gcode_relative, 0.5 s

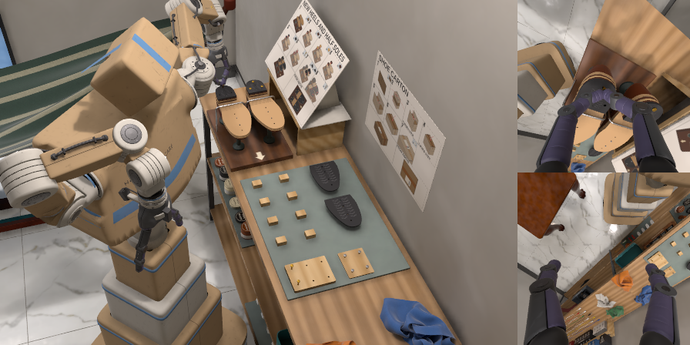R 278 -239 500, 0 0 -100, 0 100 0, 126, tips 0 -74 146, 0 74 147. L -158 679 178, 18 -3 -98, 20 98 0, 0, tips 0 5 145, 0 -6 145. Base. Camera 897 -883 1619, -35 61 -72, 86 51 1

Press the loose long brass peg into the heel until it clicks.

T1 G91 G1 X0.4 Y-0.6 Z-0.2
T2 G91 G1 X0.2 Y-1.0 Z-9.2 A0.0 B0.0 C0.0 S0.4
T2 M100 (thumb) 0.0 -2.1 -1.3
T2 M100 (index) 0.0 1.8 -1.4
